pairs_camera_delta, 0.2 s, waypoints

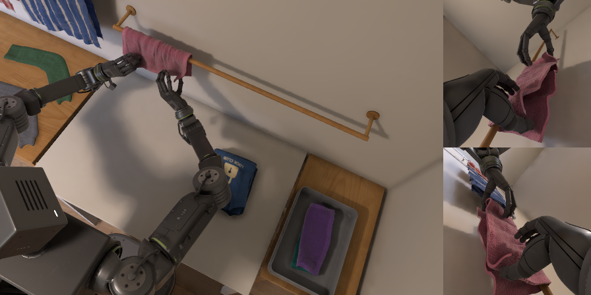R -171 -241 1131, 6 -98 17, -81 -15 -56, 55, tips 13 5 105, 18 73 105, 3 74 105, -11 73 102, -22 71 93. L -295 -308 1146, 75 -65 7, -48 -47 74, 56, tips 12 -6 105, 17 -73 105, 3 -74 105, -11 -73 102, -23 -72 93. Base. Camera 1999, 8 -42 -90

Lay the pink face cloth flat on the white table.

R: position x=+2 y=+1 z=+1 grip=-8 thumb thumb_x=+0 thumb_y=+3 thumb_z=+0 index index_x=+0 index_y=-5 index_z=+0 middle middle_x=+0 middle_y=-4 middle_z=+0 ring ring_x=+0 ring_y=-4 ring_z=+0 little little_x=-1 little_y=+0 little_z=-1 | L: position x=-1 y=-1 z=+1 grip=-8 thumb thumb_x=+0 thumb_y=-3 thumb_z=+0 index index_x=+0 index_y=+5 index_z=+0 middle middle_x=+0 middle_y=+4 middle_z=+0 ring ring_x=+0 ring_y=+4 ring_z=+0 little little_x=-1 little_y=+1 little_z=-1 | base forward=+0 left=+0 turn_left=+0.0
